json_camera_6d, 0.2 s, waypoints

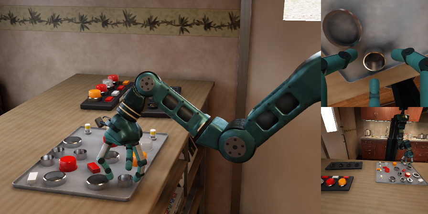R -94 172 1150, 1 95 31, 94 -12 33, 62, tips 0 -39 153, 34 19 153, -34 19 153. Base. Camera 1405, -1 -95 -31
{"arm": {"position": [-0.094, 0.172, 1.150], "rotation": [-0.351, -0.291, 0.890, 0.936, -0.117, 0.331], "gripper": 0.062, "thumb": [0.000, -0.039, 0.153], "index": [0.034, 0.019, 0.153], "middle": [-0.034, 0.019, 0.153]}, "base": [0.000, 0.000, 0.000]}

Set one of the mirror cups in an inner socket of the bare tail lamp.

{"arm": {"position": [-0.094, 0.183, 1.154], "rotation": [-0.351, -0.293, 0.890, 0.937, -0.114, 0.331], "gripper": 0.052, "thumb": [0.000, -0.034, 0.153], "index": [0.029, 0.016, 0.153], "middle": [-0.029, 0.016, 0.153]}, "base": [0.000, 0.000, 0.000]}
